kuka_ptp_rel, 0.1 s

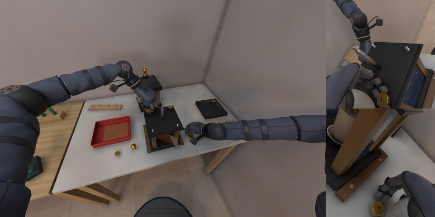R joints 89 52 -123 120 27 -42 74, 479 -163 16, 4 -1 -100, 89 46 3, 34, tips 15 22 125, 24 71 125, 6 71 125, -10 40 66, -21 39 59. L joints 92 32 -94 80 127 -73 -70, 531 79 181, 0 0 -100, 37 93 1, 19, tips 14 -30 124, 23 -63 125, 6 -63 125, -10 -41 58, -22 -41 52. Torso joints 696. Base. Head 0 45. Camera 131 1 590, 71 0 -70, 0 -100 0

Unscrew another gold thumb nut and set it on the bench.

R: PTP_REL {A1 -0.70, A2 -0.22, A3 0.10, A4 -0.44, A5 -0.69, A6 0.13, A7 0.34}
R: GRIP(34.6)
L: PTP_REL {A1 1.58, A2 2.20, A3 -2.66, A4 4.77, A5 -4.49, A6 7.10, A7 11.76}
L: GRIP(3.5)
L: SET_thumb({thumb_x 1.0, thumb_y -4.3, thumb_z -1.5})
L: SET_index({index_x -0.5, index_y 2.2, index_z -0.5})
L: SET_middle({middle_x 0.2, middle_y 2.7, middle_z -1.4})
SET_torso({t1 4.1})
